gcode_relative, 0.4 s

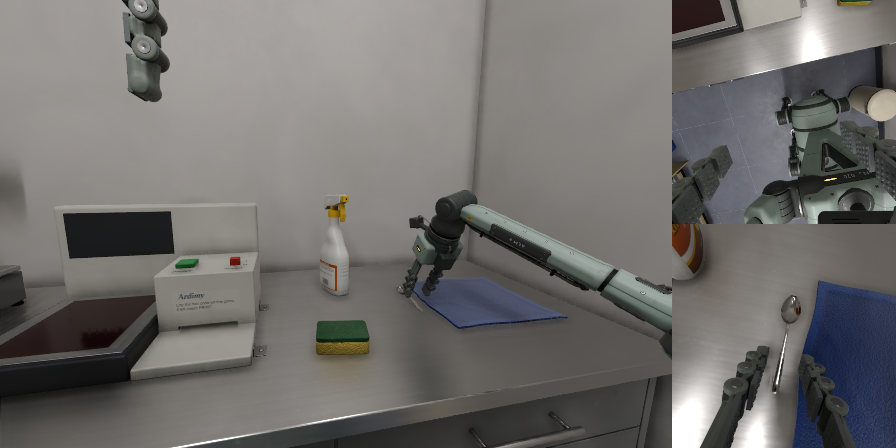R 745 -346 47, 51 0 -86, 0 -100 0, 37. L 385 132 360, 0 0 -100, 0 -100 0, 116. Camera 159 -19 303, 97 -20 -15, -21 -98 0

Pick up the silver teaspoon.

T1 G91 G1 X14.8 Y0.0 Z-23.1 A-0.7 B-0.1 C-0.4 S0.0
